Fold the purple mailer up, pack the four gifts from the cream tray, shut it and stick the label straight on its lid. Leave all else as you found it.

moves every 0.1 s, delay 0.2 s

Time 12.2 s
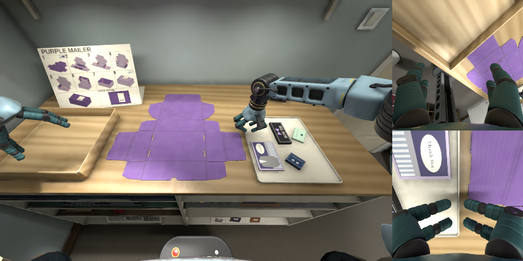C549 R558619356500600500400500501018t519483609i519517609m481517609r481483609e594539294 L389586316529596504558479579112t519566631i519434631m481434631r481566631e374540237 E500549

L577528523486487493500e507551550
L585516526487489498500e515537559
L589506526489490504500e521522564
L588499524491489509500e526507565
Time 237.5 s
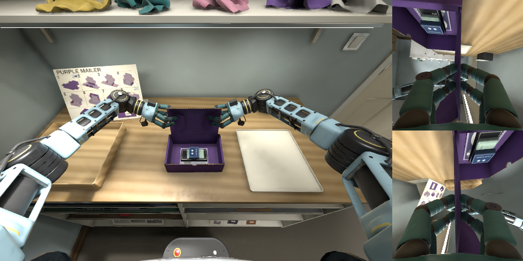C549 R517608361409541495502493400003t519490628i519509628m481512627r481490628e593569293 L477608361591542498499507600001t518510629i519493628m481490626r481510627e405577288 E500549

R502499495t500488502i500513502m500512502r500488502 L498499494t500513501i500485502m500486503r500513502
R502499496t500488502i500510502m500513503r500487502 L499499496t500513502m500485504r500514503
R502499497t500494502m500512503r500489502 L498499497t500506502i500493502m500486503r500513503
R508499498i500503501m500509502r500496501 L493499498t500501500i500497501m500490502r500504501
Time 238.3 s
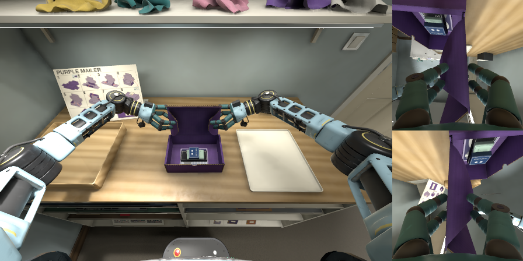C549 R521608360409542496502493400033t518475631i519524631m481534632r481474631e596569291 L473608359591542498499507600033t518525631i519476631m481466632r481528631e402577286 E500549

R524500499501500499500i500501500r500499500 L474499497500500501500t500508500i500492500m500498499r500507500
R530498501503498498500m500494499r500499500 L464501494501500503500t500513500i500487500m500493499r500512500e488491494
R535496504507496496500m500494499 L454503486501500506500i500488500m500495499e480489487
R526492511517488490500m500494499 L453507471503501516500r500507500
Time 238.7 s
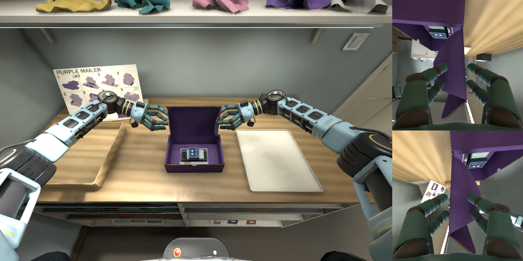C549 R528608360409542496501493400034t518475631i519525631m481533632r481475631e598569289 L465608359591542498499507600036t518527631i519474631m481467632r481526631e400576285 E500549

R510489517528481484500 L459512454504501525500
R497486521535476479500 L472517441505501532500
R490486523538474478500 L487521435506501533500
R485487522539472479500 L506524434508500530500
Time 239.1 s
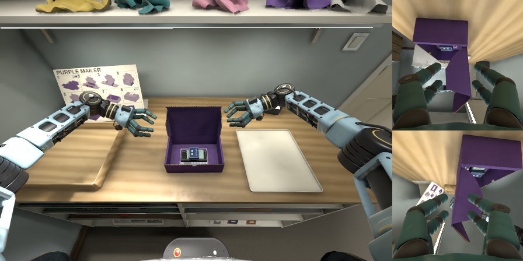C549 R537606363414551494513509401034t518475631i519526631m481527631r481474631e596566292 L450611351583556500498504600058t518538631i519463631m481462631r481537631e389571276 E500549

R479489519538469482500 L523525436509499527500
R470492516536465485500 L534525438510499523500
R462494513534462488500 L539525439510499521500
R456496510533460490500 L542525441510499521500
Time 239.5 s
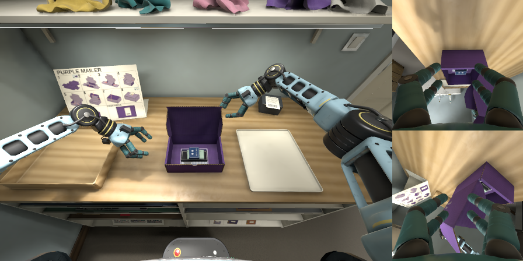C549 R533603371431572496548542423034t518475631i519526631m481526631r481474631e587559298 L449619330557582506497494600059t518538631i519462631m481462631r481537631e379564261 E500549

R452497508532460491500 L544525444510498520500
R448498503526466491500 L551524455510498517500
R445499499519475491500 L558522468510498512500
R445499495512485492500 L565520484510499507500e551543552
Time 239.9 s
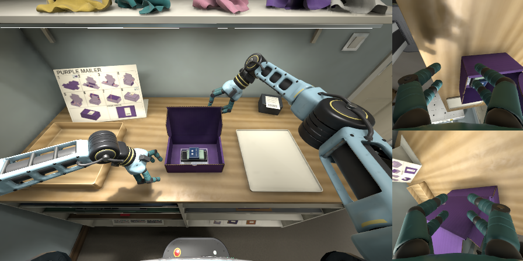C549 R520602376442581496579555472034t518475631i519526631m481526631r481474631e572555303 L462629310534592517498482598059t518538631i519462631m481462631r481538631e379566261 E500549

R450500493506493493500 L568518496509499503500e558539549
R466500493 L564516503508500501500
R482499494501500497500 L556513505506500500500
L537508503504500500500
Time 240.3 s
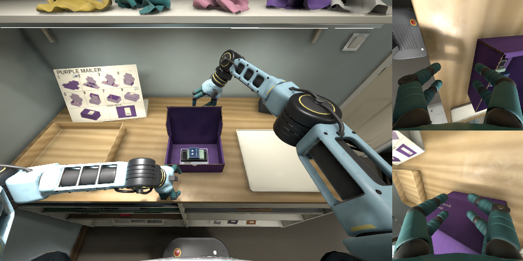C549 R500602375452587498587548501034t518475631i519526631m481526631r481474631e553553304 L485637304524593529499470595059t518538631i519462631m481462631r481538631e399582280 E500549

hold
L506501501
hold
L500500500
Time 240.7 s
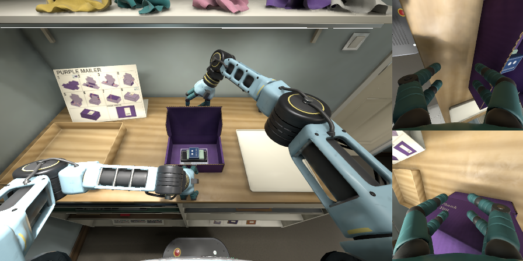C549 R497602374453588498588547501034t518475631i519526631m481526631r481474631e552553304 L496640305523592533499466594059t518538631i519462631m481462631r481538631e407587284 E500549

hold
hold
L501499502
R500500497 L501500505
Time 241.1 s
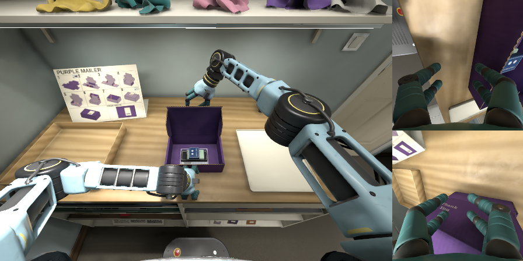C549 R497602374453588498588547501034t518475631i519526631m481526631r481474631e552553304 L497640305524591533499466594059t518538631i519462631m481462631r481538631e408587284 E500549

R496500490 L502500507
R491501482501500500500 L502500507
R492501473502500501500e542497501 L502499505
R495501467503501501500
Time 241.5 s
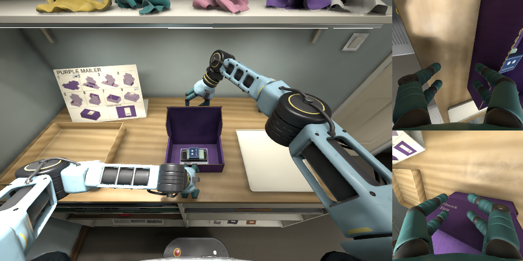C549 R496602373453588499588547501034t518475631i519526631m481526631r481474631e556553304 L497640307524591533499466594059t518538631i519462631m481462631r481538631e408587285 E500549

R498503464503501500500
R499507464503502499500
R499511468503501498500m500499500
R499514473502501498500
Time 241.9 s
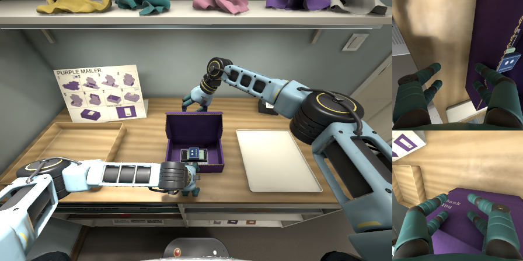C549 R494603365453588502588547501034t518475631i519526631m481526631r481474631e568552303 L498641308524591533499466594059t518538631i519462631m481462631r481538631e408587285 E500549

R499511482501501498500
R500507490
R500503495500500500500m500502501
Lt500501500
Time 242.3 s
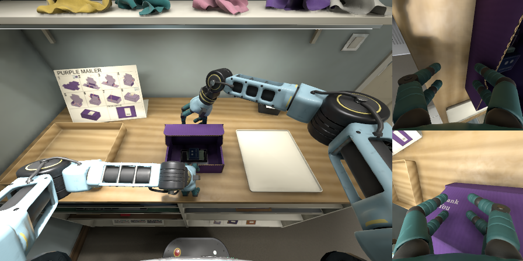C549 R494607356456589506590544502034t518475631i519526631m481524630r481474631e576551302 L498641308524591533499466594059t518537631i519462631m481462631r481538631e408587285 E500549

R500500498m500503501
Rm500504501
R500503498
R501509496499500499500m500505501
R502515495497499498500
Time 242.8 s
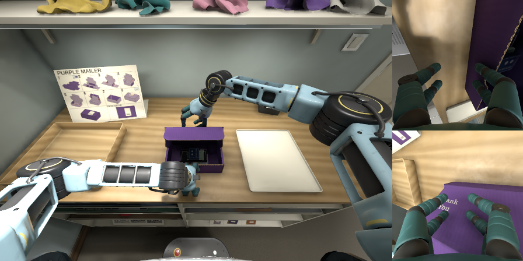C549 R494608355456589506590544502034t518475631i519526631m481523631r481474631e576551302 L498641308524591533499466594059t518538631i519462631m481462631r481538631e408587285 E500549

R502517496496499498500
R503518499495498498500m500506501
R503517503493497499500 Lt500502500
R503517506492496499500m500507502
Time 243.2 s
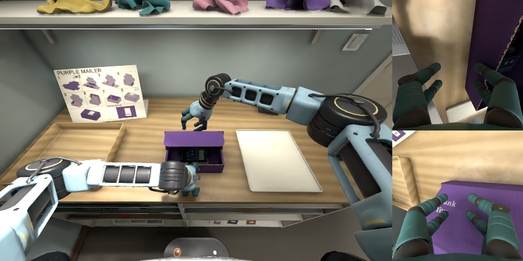C549 R495612354457590503590543501034t518475631i519526631m481523631r481474631e575554302 L498641308524591533499466594059t518538631i519462631m481462631r481538631e408587285 E500549

R503516507491496499500
R502513505493497499500m500507502
R502509502496498499500m500507501 Lt501501501
hold
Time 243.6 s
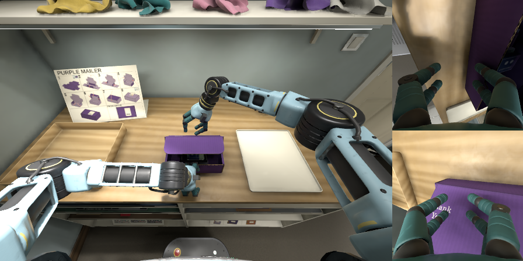C549 R495617356459591493591542501034t518475631i519526631m481524631r481474631e569557303 L498641308523591533499466594060t518538631i519462631m481462631r481538631e409587285 E500549

R501502499m500508501
Lt500501500
hold
Rm500509502 L500498498
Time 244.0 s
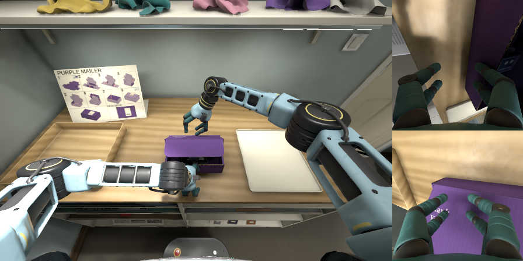C549 R496619357460591489591541501034t518475631i519526631m481524631r481474631e566558304 L498641308524591533499466594060t519538632i519462631m481462631r481538631e409587285 E500549

Rm500509502 L500489488
L499476478499501500500
Rm500509501 L499460474497501500500t500499499
Rm500509501 L498448477495500500500
Rm500508501 L498439483494500500500
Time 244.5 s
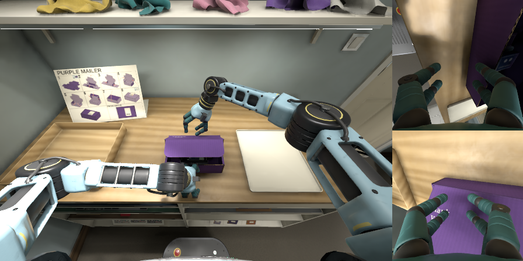C549 R496619357460591489591541501034t518475631i519526631m481525631r481474631e566558304 L497636304524591533499467594060t519539632i519462631m481462631r481538631e408585285 E500549

Rm500504501 L499434490493500500500e507476518
Rm500501500 L502432500493500501500e511471522
Rm500499500 L505435511492501501500
Rm500498500 L508448529493501500500
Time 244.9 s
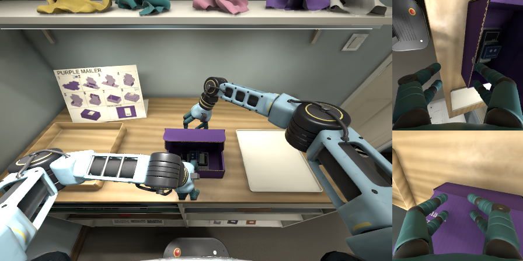C549 R496619357460591489591541501034t518475631i519526631m481532632r481474631e566558304 L497615299524593527499473596059t519538631i519462631m481462631r481538631e409578291 E500549

Rm500496500 L510464546495501500500
Rm500496499 L511478559496500500500
Rm500495499 L511487563
Rm500496499 L509496556499500499500
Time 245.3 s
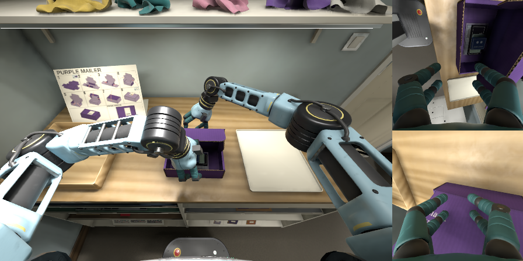C549 R496619357460591489591541501034t518475631i519526631m481531632r481474631e566558304 L498600307524595520500480598059t519538631i519462631m481462631r481538631e413572295 E500549

R501501500m500496499 L507504544500500499500t499501501
R507506512504501498500r500501500 L504512526
R513513525507503495500 L502518511r500501500
R516525530508504494500 L500520501500499500500
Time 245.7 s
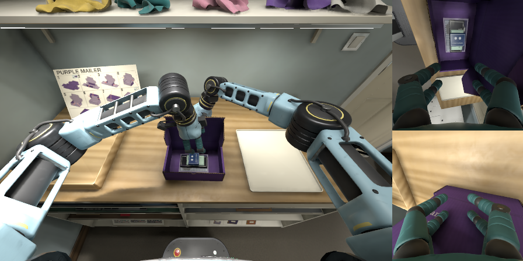C549 R496619357460591489591541501034t518475631i519526631m481526631r481474631e565558303 L502598327524596516500483599060t519538631i519462631m481462631r481537631e419569298 E500549

R514534525507503495500m500500501 L500520498498499500500
R509535514505502497500 L500517499496500500500
R505529505m500501500 L500515500495500500500
R503525498 L500515502494500500500
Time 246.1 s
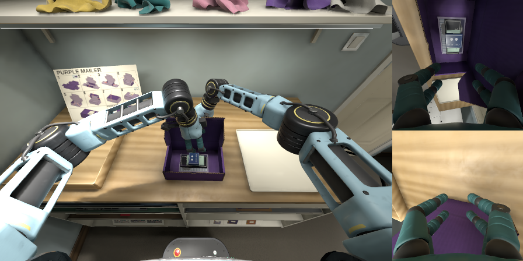C549 R500626366464593497593536501034t518475631i519526631m481525631r481475631e561561304 L502604329524596516499484599060t518539632i519462631m481462631r481538631e419571298 E500549

R501522495 L500516505494500500500
R500515495 L500516508495500500500
R500507497 L500516509496500500500
L500515509
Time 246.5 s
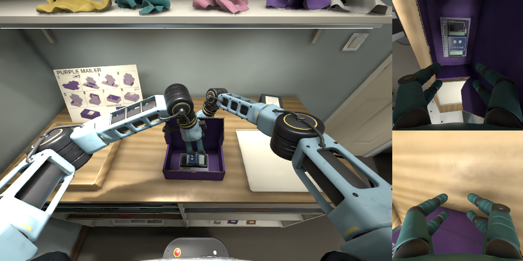C549 R502636367465594499594535501034t518475631i519526631m481526631r481475631e558566303 L502609330524597510500490600060t518539632i519462631m481462631r481538631e420573297 E500549

L500514509
L500509506
L500505503
hold
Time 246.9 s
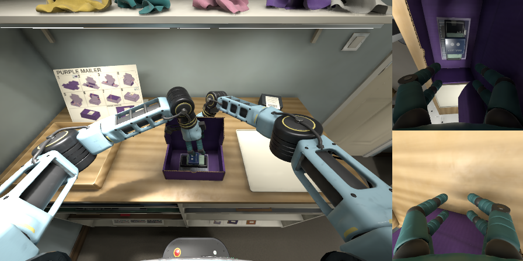C549 R501638367465594500594535501034t518475631i519526631m481526631r481475631e558567302 L502615333524597506500494600060t518539632i519462631m481462631r481538631e421575297 E500549

hold
hold
hold
hold
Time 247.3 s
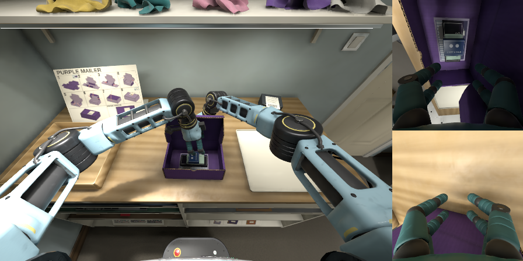C549 R501638367465594500594535501034t518475631i519526631m481526631r481475631e558567303 L502616334523597507500493600060t518539632i519462631m481462631r481538631e422575297 E500549

hold
R501499497
hold
hold
R500499498
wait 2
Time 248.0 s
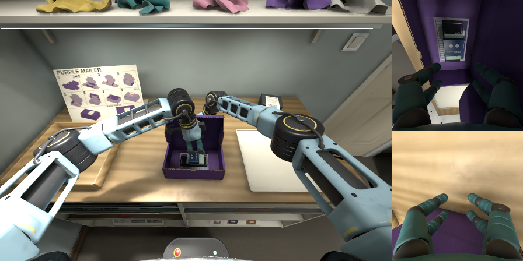C549 R502638367465594500594535501034t518475631i519526631m481526631r481475631e559567303 L502616334523597507500493600060t518539632i519462631m481462631r481538631e422575297 E500549

R506499499 L500493482502501499500
R512499500 L499485464504502499500
R517499500 L499472452505502500500
R520499500 L499461451504502500500
R521499501 L500448464501502500500
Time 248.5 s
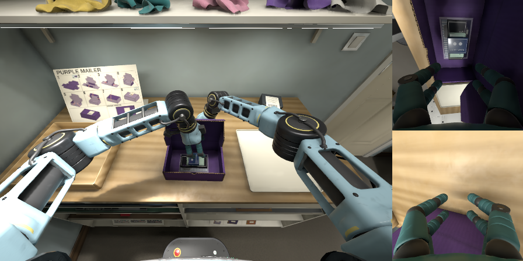C549 R504638367465594500594535501034t518475631i519526631m481526631r481475631e560566302 L502613327524597510501490599060t518539632i519462631m481462631r481538631e419575296 E500549

R521499501 L500439481497501500500
R520500501 L501432494495501501500
R517500501 L501430503494501501500e512456513
R511499500 L502435516494501501500e512449511
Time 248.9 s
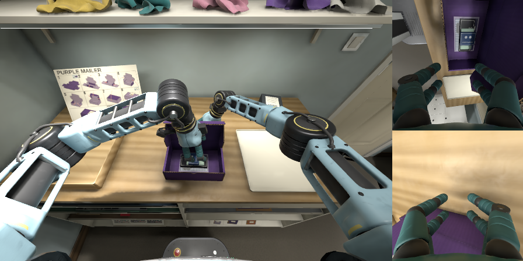C549 R511637368465594500594535501034t518475631i519526631m481526631r481475631e565566303 L502596317525596511502488599060t518539632i519462631m481462631r481538631e417570297 E500549

Re500501500 L502444531495500500500e514450508
L502461547496500500500t501500499
L502478559496500499500
L502491567
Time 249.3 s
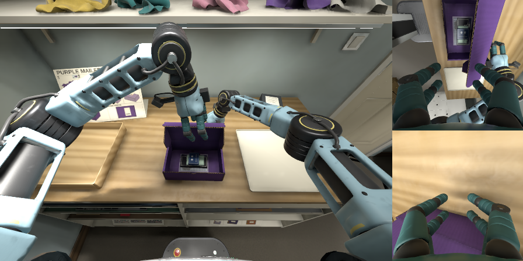C549 R514637368465594500594535501034t518475631i519526631m481526631r481475631e567566302 L502575324524597504503495600060t518538632i519462631m481462631r481538631e422555301 E500549

L502500568498499500500
L501512558
L500521544
L499520526
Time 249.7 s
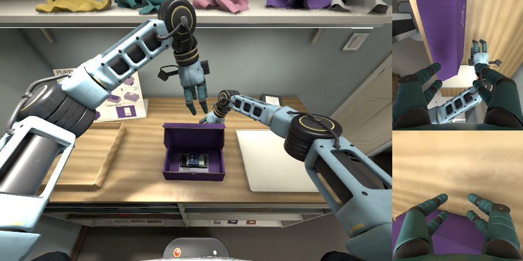C549 R514637368465594500594535501034t518475631i519526631m481526631r481475631e568566302 L503572348524597498503501600060t519538631i519462631m481462631r481538631e435547303 E500549

R500499498
hold
L499502500501500500500
hold
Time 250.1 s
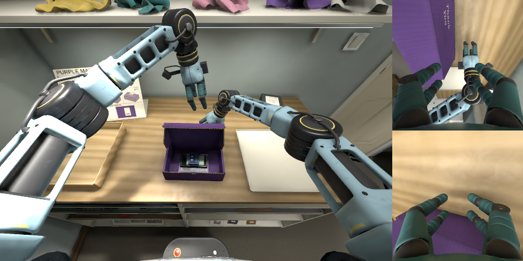C549 R514637368465594500594535501034t518475631i519526631m481526631r481475631e568566302 L503577355524597499502500600060t519538631i519462631m481462631r481538631e439547303 E500549

hold
hold
L499509489494500500500
L499518480489500500500
L499523476485500500500
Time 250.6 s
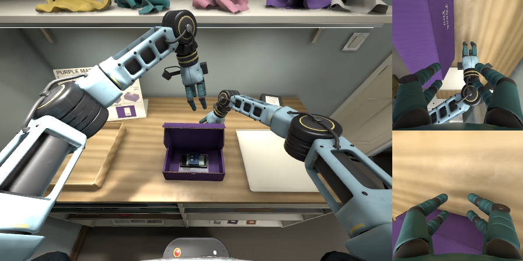C549 R514637368465594500594535501034t518475631i519526631m481526631r481475631e568566302 L503577355524597499502500600060t519538631i519462631m481462631r481538631e438548303 E500549

L499524478485500500500
L498521482488500500500
L499519486490500500500
L499516487490500500500
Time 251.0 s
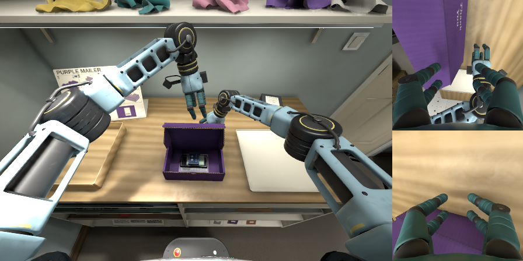C549 R514637368465594500594535501034t518475631i519526631m481526631r481475631e568566302 L503584349524596486502514599060t519538631i519462631m481462631r481538631e438552304 E500549

L499514487488500501500
L499512487487500501500
R499499497 L500512487487500500500
R493499495 L500512486488500500500
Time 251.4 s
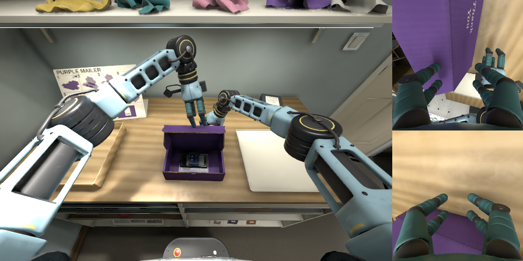C549 R514637368465594500594535501034t518475631i519526631m481526631r481475631e568566302 L503591344523593472502529596060t519538631i519462631m481462631r481538631e440556304 E500549

R486499491500501499500e495496501 L499511486489500500500
R480499489500502499500 L499511486490500500500e505504500
R478499487 L499512486491500500500e504503501
R478499487500502500500 L499512487491500500500
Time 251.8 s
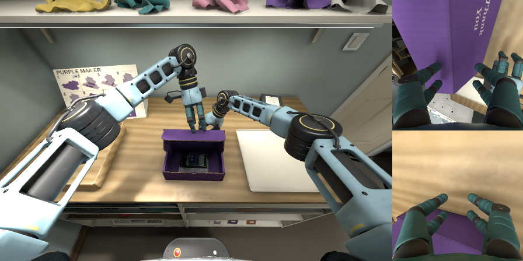C549 R512637367465594500594535501034t518475631i519526631m481526631r481475631e567566302 L503594340523589460502541591060t519538631i519462631m481462631r481538631e441558303 E500549

R480499487500502500500 L499512487492500500500
R484499488 L499511486499500500500
R490499488 L499511485507500500500
R495499488 L499510483513500500500
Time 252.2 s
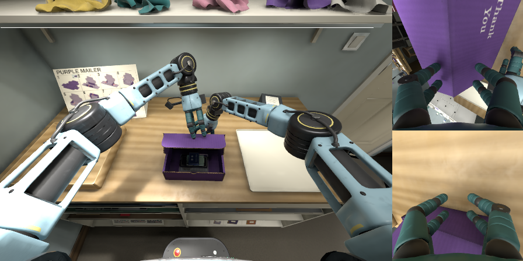C549 R505637363466594501594534498034t518475631i519526631m481526631r481475631e566564303 L503598336523584451502550586060t519538631i519462631m481462631r481538631e441560303 E500549

R498499489 L499509484516501500500
R499499492 L499506488512500500500
hold
L500501497502500499500i500502500
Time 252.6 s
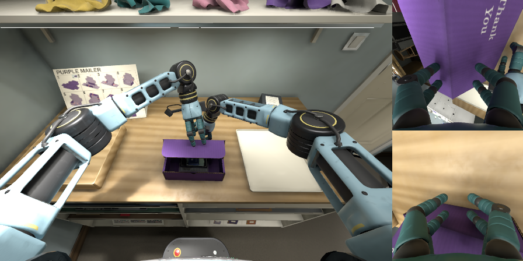C549 R502637360466594501594534498034t518475631i519526631m481526631r481475631e568563303 L502602331523589461502540592061t519538631i519461631m481462631r481538631e433563302 E500549

hold
hold
R500499498
R500499497 L499501495i500503500
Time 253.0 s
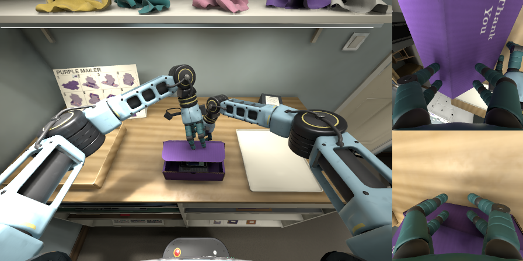C549 R502637359466594501594534498034t518475631i519526631m481526631r481475631e569563302 L502603330523591466502535594061t519538631i519461631m481462631r481538631e430564302 E500549

R500499496 L499502487
R499499495 L499503480504500500500
R499499494 L499503476512500500500
L499503475520500500500
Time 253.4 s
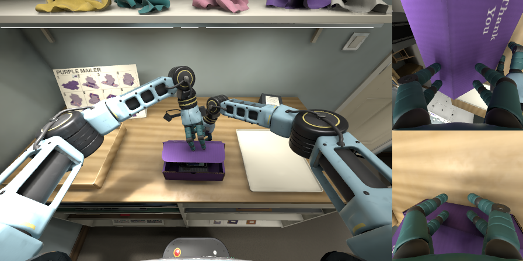C549 R502637359466594501594534498034t518475631i519526631m481526631r481475631e569563302 L502603328523591466502535594059t519538631i519463631m481462631r481538631e429564302 E500549

R500499496 L499504474526500500500
L499508476529500499500i500499500
R500500498 L499513479529500499500
L500517482528501499500t499499501
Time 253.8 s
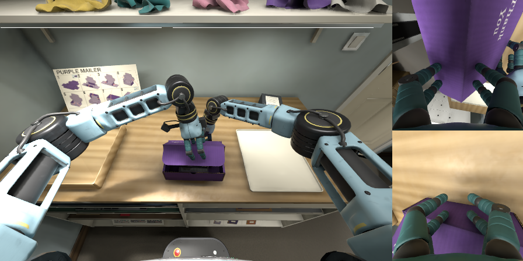C549 R502637358466594501594534498034t518475631i519526631m481526631r481475631e570563302 L502605320523597489502511599059t519539631i519464631m481462631r481538631e420565299 E500549

L500520485527501499500i500499501
L500520489526501499500
L500520494523500499500
Rm500499501 L500517502515500499500
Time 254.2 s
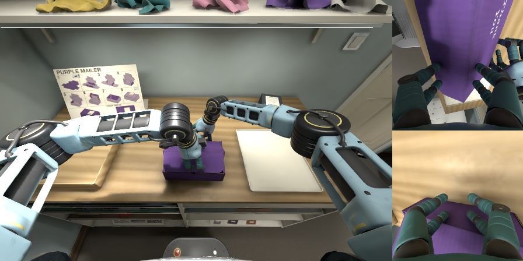C549 R502637358466594501594534498034t518475631i519526631m481526631r481475631e570563303 L502611316524594525502474596060t518538632i519462631m481462631r481538631e413566296 E500549

L501513510504500499500
L501510518494500500500i500501500
Rm500499500 L501508522487500501500
L501506519487500500500
